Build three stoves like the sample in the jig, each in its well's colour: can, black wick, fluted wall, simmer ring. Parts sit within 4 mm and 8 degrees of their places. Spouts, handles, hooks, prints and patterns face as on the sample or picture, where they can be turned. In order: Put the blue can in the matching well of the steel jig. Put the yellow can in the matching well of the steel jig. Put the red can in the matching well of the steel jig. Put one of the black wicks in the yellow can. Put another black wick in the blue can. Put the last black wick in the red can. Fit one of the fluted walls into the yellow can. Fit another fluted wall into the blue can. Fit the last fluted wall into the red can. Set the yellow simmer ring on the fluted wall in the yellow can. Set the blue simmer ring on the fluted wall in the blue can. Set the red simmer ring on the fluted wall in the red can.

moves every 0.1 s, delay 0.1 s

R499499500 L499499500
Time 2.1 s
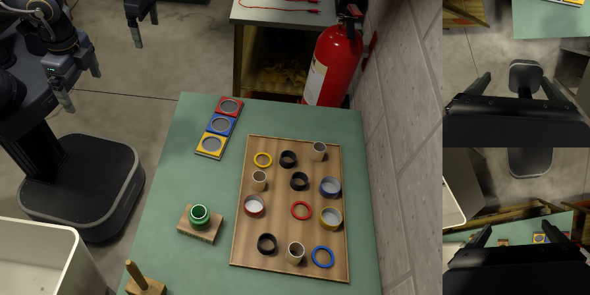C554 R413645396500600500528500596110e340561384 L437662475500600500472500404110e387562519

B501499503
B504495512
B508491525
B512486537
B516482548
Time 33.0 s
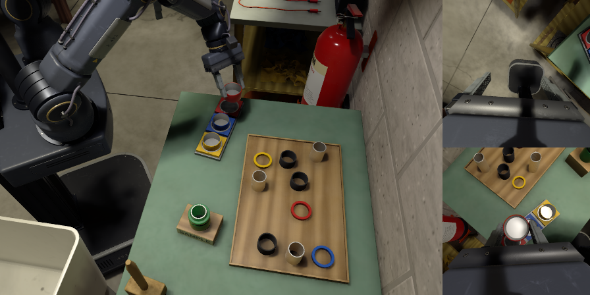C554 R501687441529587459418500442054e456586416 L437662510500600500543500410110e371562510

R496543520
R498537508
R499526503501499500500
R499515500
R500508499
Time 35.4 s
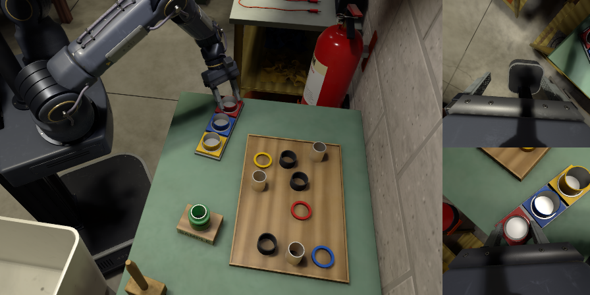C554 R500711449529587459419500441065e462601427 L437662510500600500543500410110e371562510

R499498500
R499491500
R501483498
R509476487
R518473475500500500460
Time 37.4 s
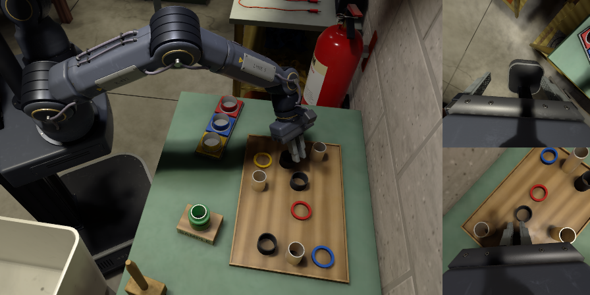C554 R549701384529587460420500440013e471602387 L437662510500600500543500410110e370562510

R511509485
R505508493
R501506497
hold
hold
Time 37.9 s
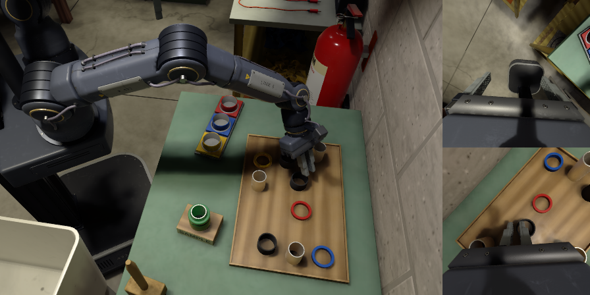C554 R553705377530587460420500440013e474609384 L437662510500600500543500410110e370562510

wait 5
R498499501
hold
hold
hold
R499503500
R498508500
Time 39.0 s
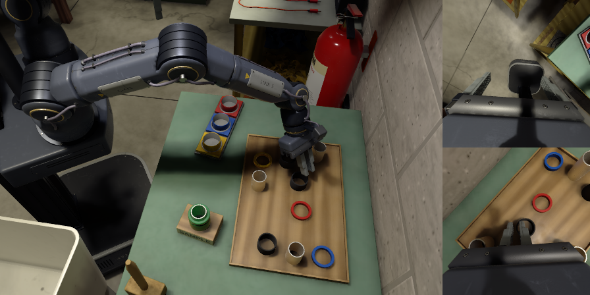C554 R553705378530587460420500440013e474609384 L437662510500600500543500410110e371562510

R498511500
R499509500
R499505500
hold
hold
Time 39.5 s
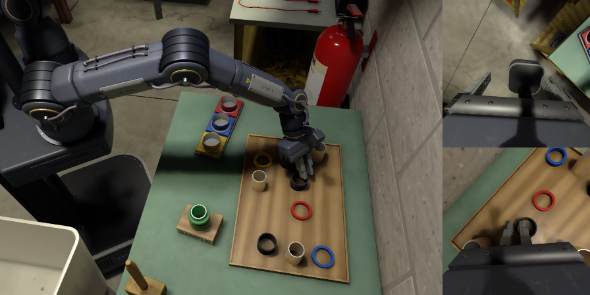C554 R553709378530587460420500440013e475611384 L437662510500600500543500410110e371562510

R499498500500500500487
hold
R499499500
hold
hold
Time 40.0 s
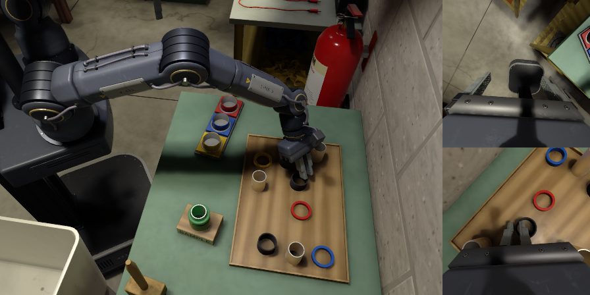C554 R553709378530587460420500440002e475611384 L437662510500600500543500410110e371562510

hold
R499498500
R499490500
R498479501
R493465504500500499500
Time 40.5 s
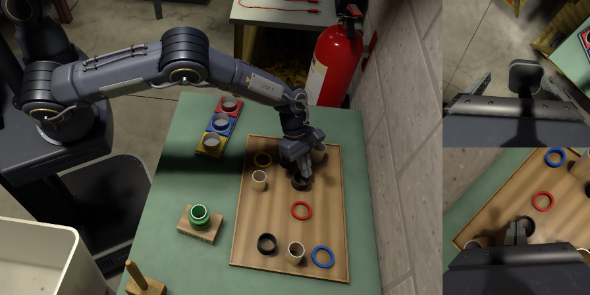C554 R553706378530587460420500440002e474608384 L438662510500600500543500410110e371562510

R486457507
R473461513501500498500
R461473519502500497500e477461497
R454486522503500497500e477465500
R450494524504500496500e477470505
